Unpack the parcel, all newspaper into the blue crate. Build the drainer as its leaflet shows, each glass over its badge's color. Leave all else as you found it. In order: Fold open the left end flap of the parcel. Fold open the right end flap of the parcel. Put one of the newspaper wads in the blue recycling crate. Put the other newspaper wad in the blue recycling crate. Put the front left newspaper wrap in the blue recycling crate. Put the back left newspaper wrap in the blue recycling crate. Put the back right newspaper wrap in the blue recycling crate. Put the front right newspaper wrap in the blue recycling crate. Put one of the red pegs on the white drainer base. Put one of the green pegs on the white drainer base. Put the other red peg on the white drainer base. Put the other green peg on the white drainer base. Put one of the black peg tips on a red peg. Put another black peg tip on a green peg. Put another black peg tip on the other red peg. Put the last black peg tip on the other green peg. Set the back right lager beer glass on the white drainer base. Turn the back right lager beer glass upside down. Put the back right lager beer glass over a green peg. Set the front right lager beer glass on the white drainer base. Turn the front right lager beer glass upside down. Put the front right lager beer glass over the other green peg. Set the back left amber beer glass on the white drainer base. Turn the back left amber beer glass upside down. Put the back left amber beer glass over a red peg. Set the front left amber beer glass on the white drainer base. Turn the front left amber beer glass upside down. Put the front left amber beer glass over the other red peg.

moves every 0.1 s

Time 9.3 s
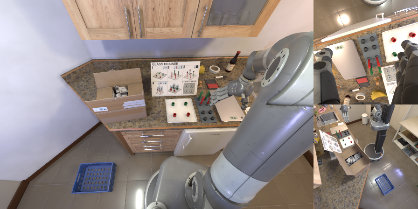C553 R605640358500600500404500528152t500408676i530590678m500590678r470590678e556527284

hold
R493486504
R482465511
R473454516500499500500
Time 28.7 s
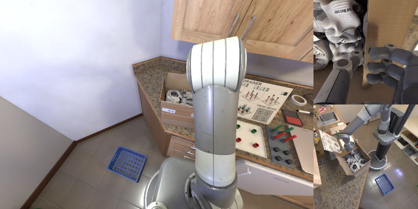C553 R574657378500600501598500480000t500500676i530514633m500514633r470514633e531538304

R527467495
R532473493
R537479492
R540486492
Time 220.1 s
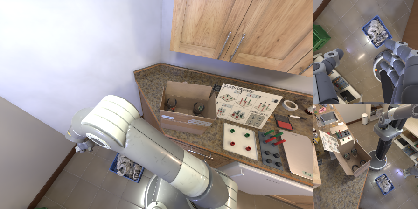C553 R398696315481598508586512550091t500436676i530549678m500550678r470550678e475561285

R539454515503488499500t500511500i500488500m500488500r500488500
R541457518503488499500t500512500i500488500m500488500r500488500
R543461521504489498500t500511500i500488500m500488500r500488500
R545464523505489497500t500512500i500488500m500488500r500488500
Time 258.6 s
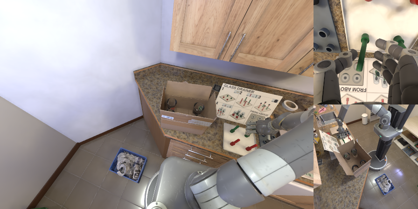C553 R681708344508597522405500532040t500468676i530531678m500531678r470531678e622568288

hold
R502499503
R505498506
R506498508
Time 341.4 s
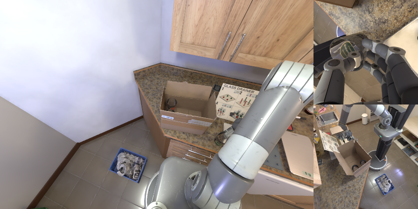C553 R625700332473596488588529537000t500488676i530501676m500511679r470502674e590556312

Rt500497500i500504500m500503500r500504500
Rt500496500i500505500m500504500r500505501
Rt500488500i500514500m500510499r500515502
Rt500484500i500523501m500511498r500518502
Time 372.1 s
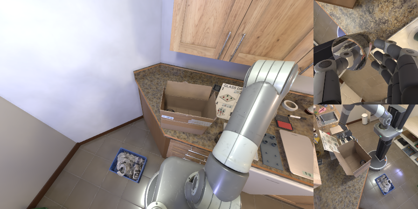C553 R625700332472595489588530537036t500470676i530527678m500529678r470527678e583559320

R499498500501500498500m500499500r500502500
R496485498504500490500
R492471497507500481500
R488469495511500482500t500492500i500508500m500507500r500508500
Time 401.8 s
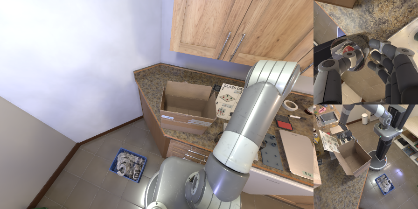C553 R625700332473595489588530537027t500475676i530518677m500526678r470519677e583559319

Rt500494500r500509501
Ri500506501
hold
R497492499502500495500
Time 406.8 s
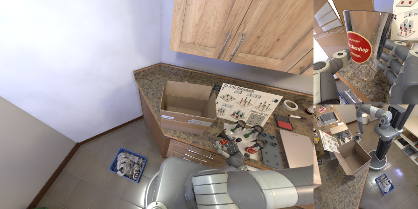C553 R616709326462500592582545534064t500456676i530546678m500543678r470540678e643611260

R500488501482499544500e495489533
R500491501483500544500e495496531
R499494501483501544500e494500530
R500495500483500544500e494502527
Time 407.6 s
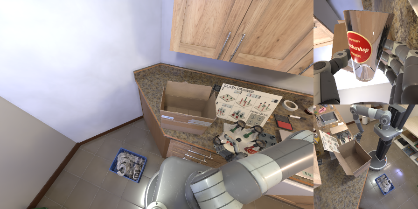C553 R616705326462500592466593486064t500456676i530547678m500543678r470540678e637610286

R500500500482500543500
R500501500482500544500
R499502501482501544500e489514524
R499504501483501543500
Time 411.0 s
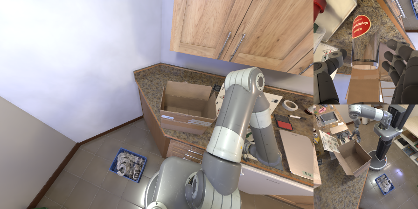C553 R616702327479583552408501461089t500443676i530556678m500555678r470555678e576575333

R498496504472500489500e428476505
R498497505472500488500t500504500i500495500m500495500r500496500e432484501
R499498505472500488500t500504500i500498500m500499500e435497503
R499499506474500489500i500497500m500497500r500497500e438514509
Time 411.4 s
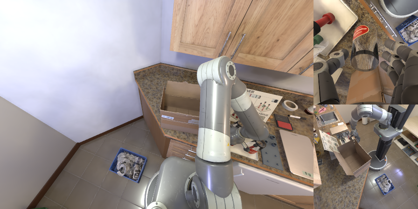C553 R615701328494599514408500461079t500448676i530551678m500550678r470550678e548567335

R500500505484500492500t500505500i500495500m500495500r500495500
Rt500505500r500495500
Rt500505500i500495500m500495500r500495500
Rt500505500i500495500m500495500r500495500
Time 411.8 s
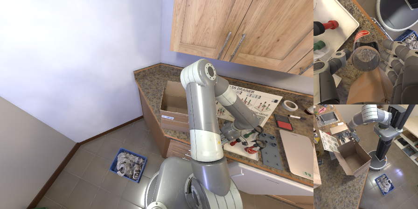C553 R616702328501600500408501461070t500452676i530546678m500546678r470545678e537572337

Rt500505500i500495500m500495500r500495500
Rt500505500i500495500m500495500r500495500
Rt500505500i500495500m500495500r500495500
Rt500500499i500495500m500495500r500495500
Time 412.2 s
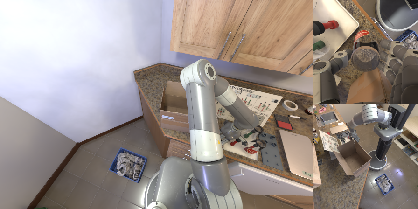C553 R615702328501600500408501461061t500457676i530541678m500541678r470540678e537572337

Rt500499500i500495500m500499500r500495500
Ri500495500r500495500
Ri500495500r500494500
Ri500495500r500494500
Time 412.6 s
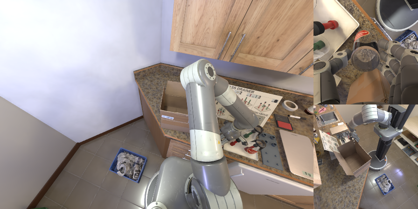C553 R615702328501600500408501461062t500455676i530535678m500541679r470534678e537572337

Ri500495500r500494500
Ri500495500r500494500
Ri500495500r500494500
Ri500495500r500494500
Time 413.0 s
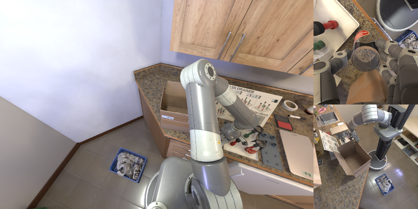C553 R615702328501600500408501461062t500455676i530530678m500541679r470527678e537572337

Ri500499500r500499500
Rt500506499i500498499m500496499r500498499
Rt500512498i500495498m500494499r500496498
Rt500516497i500493498m500492499r500493498
Ri500493498m500492499r500493498
Rt500515497i500492498m500491499r500492498
hold
Ri500492498
R500496499
R500478500
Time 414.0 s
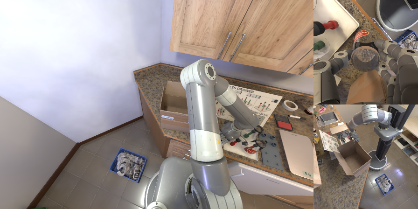C553 R615701328501600500408501461058t500458676i530527678m500540678r470524678e537571336

R500458500
R499447499
R500447499
R502450501
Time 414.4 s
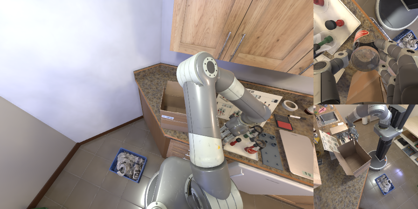C553 R615681328501600501408501461058t500458676i530527678m500540678r470524678e531559327

R506454501499499500500
R518466500499494500500
R532479500500489501500
R544490500500486501500
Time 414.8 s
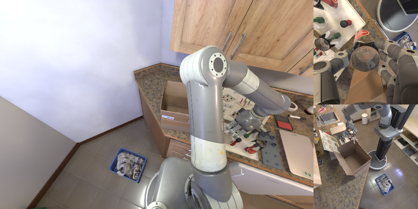C553 R623666328501600500412501453058t500458676i530527678m500539678r470524678e535552322

R550497500500485500500
R547501500500484499500
R541505499500485499500
R527515499500491499500
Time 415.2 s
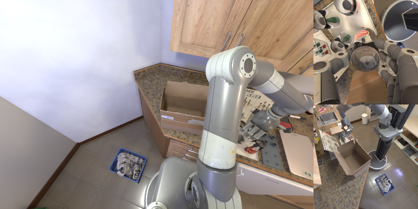C553 R643667328500600500425500434058t500458676i530527678m500539678r470524678e554554324

R513526500
R503533501
R499535500501500499500
R499536499
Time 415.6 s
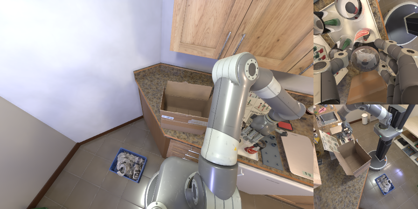C553 R647681328500600500427500432058t500458676i530527678m500539678r470524678e562561329

R500535500
R499533500
R498529500
R499522499
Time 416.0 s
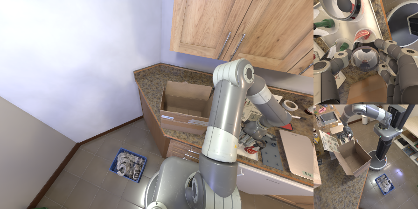C553 R646696328500600500427500432058t500458676i530527678m500539678r470524678e566569333

R500515500
R500508500
hold
hold
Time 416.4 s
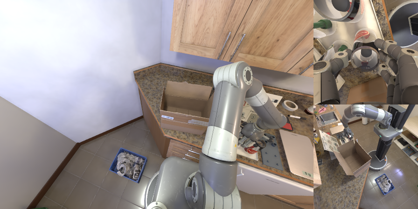C553 R646700328500600500427501432058t500458676i530527678m500539678r470524678e567572334

R500500500t500511498i500494499m500493499r500495499
Rt500504500i500498500m500498500r500498500
Rt500499500i500501500m500501500r500501500
Rt500498500i500502500m500502500r500502500
Rt500497500i500504500m500503500r500504500
Rt500496500i500505500m500504500r500505500
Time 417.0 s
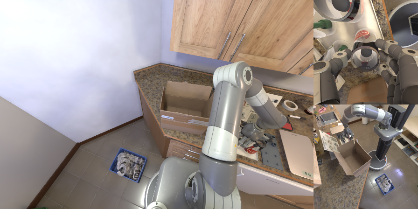C553 R646700328501600500427501432064t500455676i530530678m500542678r470527678e567572335

Rt500488500i500520500m500511500r500514500
Rt500491500m500507500r500521500
Rt500495500i500514500m500504500
Rt500502500
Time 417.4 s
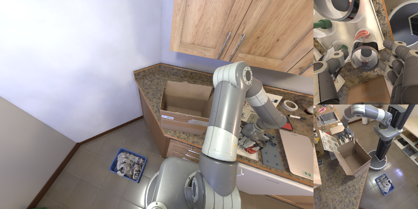C553 R646700328501600500427501432079t500447676i530548678m500549679r470546678e567572335

R500496500i500501500
R500477500r500501500
R499456498t500501500
R495449490
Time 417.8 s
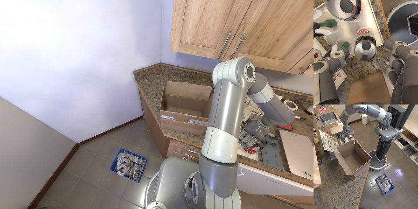C553 R646687327501600501427501432077t500449676i530548678m500549679r470548678e564566331

R493452482
R491456475
R490457470
R489457468
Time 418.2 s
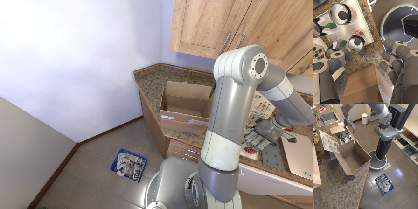C553 R642668316501600501427502432077t500449676i530548678m500549679r470548678e557551321

R489461470
R493477481
R497493493
hold
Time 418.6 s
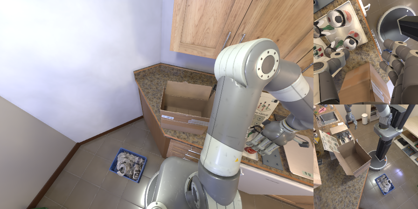C553 R640659309501600501427501432077t500449676i530548678m500549679r470548678e552543313

R501500501
hold
hold
hold
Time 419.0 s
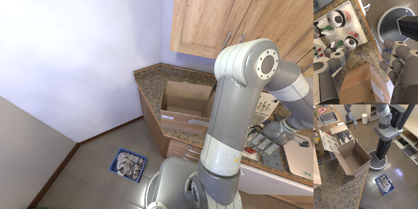C553 R640659309501600500427501432077t500449676i530548678m500549679r470548678e552543314

hold
hold
hold
hold
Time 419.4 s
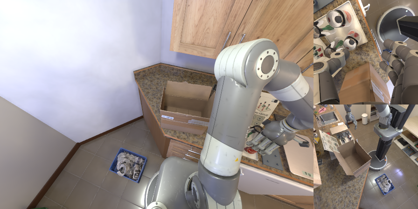C553 R640659309501600500427501432077t500449676i530548678m500549679r470548678e552543314

hold
hold
hold
hold
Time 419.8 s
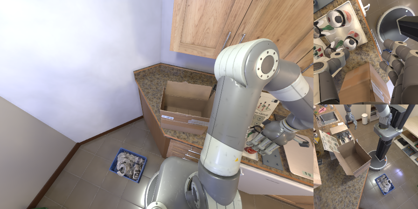C553 R640659309501600500427501432077t500449676i530548678m500549679r470548678e552543314

done
